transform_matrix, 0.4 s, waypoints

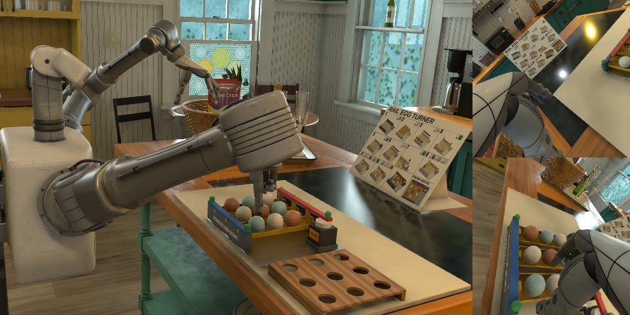R 514 -126 127, 0 0 -100, 53 85 0, 41, tips 12 12 134, 16 90 136, 7 47 80, -11 43 71. L 543 361 295, 0 0 -100, -94 34 0, 104, tips 9 10 133, 25 -112 135, 6 -113 135, -11 -113 131. Base. Camera -71 -1136 561, 44 86 -27, 89 -44 4
right matrix: -0.850 0.527 0.003 0.514 0.527 0.850 0.003 -0.126 -0.001 0.004 -1.000 0.127; gripper: 0.041; thumb: 0.012 0.012 0.134; index: 0.016 0.090 0.136; middle: 0.007 0.047 0.080; ring: -0.011 0.043 0.071
left matrix: -0.338 -0.941 -0.001 0.543 -0.941 0.338 -0.004 0.361 0.004 -0.001 -1.000 0.295; gripper: 0.104; thumb: 0.009 0.010 0.133; index: 0.025 -0.112 0.135; middle: 0.006 -0.113 0.135; ring: -0.011 -0.113 0.131
base: 0.000 0.000 0.000

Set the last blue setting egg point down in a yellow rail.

right matrix: -0.759 0.651 -0.002 0.488 0.651 0.759 0.001 -0.177 0.002 0.000 -1.000 0.195; gripper: 0.065; thumb: 0.009 -0.006 0.133; index: 0.016 0.108 0.135; ring: -0.011 0.044 0.071
left matrix: -0.338 -0.941 -0.001 0.543 -0.941 0.338 -0.003 0.360 0.003 0.000 -1.000 0.296
